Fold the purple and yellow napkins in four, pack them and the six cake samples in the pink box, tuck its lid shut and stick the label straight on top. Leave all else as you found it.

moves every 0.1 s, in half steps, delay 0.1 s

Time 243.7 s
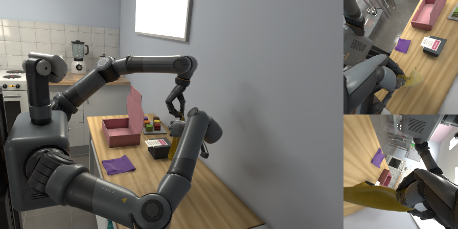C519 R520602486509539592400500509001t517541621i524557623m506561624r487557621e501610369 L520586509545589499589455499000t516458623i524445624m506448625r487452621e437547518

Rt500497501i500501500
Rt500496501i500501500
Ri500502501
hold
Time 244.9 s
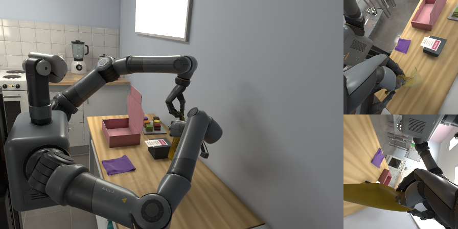C519 R520602486509539592400500509009t517534624i525558625m506561625r487555621e501610369 L520586509545589499589455500000t516458623i524445624m506448625r487452621e437547518

hold
hold
Rm500499500
hold
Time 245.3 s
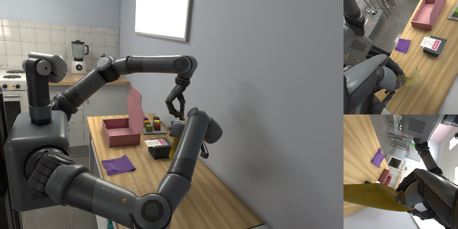C519 R520602486509539592400500509007t517535624i524557625m506561625r487554621e501610369 L520586509545589499589455500000t516458623i524445624m506448625r487452621e437547518

Rr500499500
hold
R500498500i500501500r500501500
R499496503r500504500
R501494504t500499500m500499500r499506500
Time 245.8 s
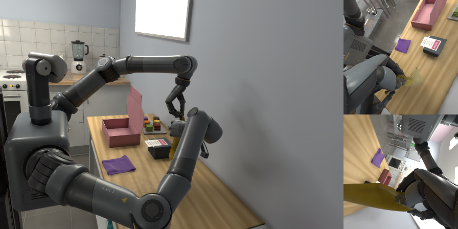C519 R520602486509539592400500509007t517535624i524558625m506560625r487554621e501610369 L520586509545589499589455500000t516458623i524445624m506448625r487452621e437547518

R501496504i500501500
hold
hold
Rt500503500i500497500m500497500r500496500
Rt500505500i500495500m500495500r501494500
